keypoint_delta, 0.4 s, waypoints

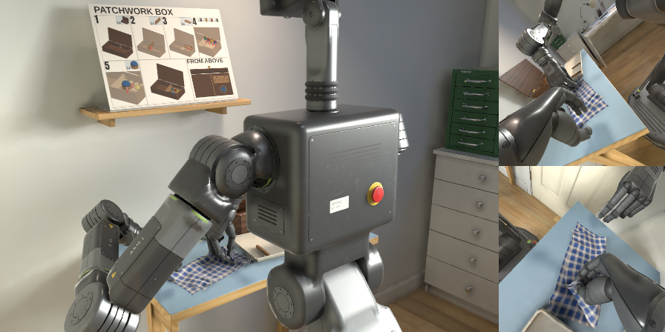R -70 571 1165, 24 96 16, -79 29 -54, 0, tips 16 44 122, 23 56 125, 6 55 124, -10 43 56, -22 41 51. L -217 542 1017, 16 98 13, -77 20 -60, 30, tips 15 -25 125, 24 -70 125, 6 -70 125, -10 -40 66, -21 -39 60. Base. Camera 604, 0 26 97, 100 2 0

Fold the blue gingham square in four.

R491504492496501498496500498t501507497i499495498m500496498r500500500l501499501 L500500500495500497502498502t500501500i500500500m500500500r500500500l500500499 B500500500
